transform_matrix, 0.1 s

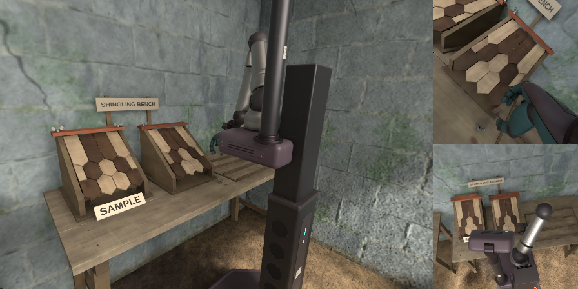R 382 -83 940, 1 2 -100, 98 19 1, 34, tips 15 22 124, 23 71 125, 7 71 125, -10 40 66, -22 39 60. Base. Camera -386 706 1264, 68 -69 -25, -71 -71 4
matrix: -0.193 0.981 0.006 0.382 0.981 0.193 0.016 -0.083 0.014 0.008 -1.000 0.940; gripper: 0.034; thumb: 0.015 0.022 0.124; index: 0.023 0.071 0.125; middle: 0.007 0.071 0.125; ring: -0.010 0.040 0.066; little: -0.022 0.039 0.060
base: 0.000 0.000 0.000

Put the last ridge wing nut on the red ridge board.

matrix: -0.146 0.989 0.004 0.370 0.989 0.146 0.007 -0.092 0.006 0.005 -1.000 0.875; gripper: 0.035; middle: 0.006 0.071 0.125
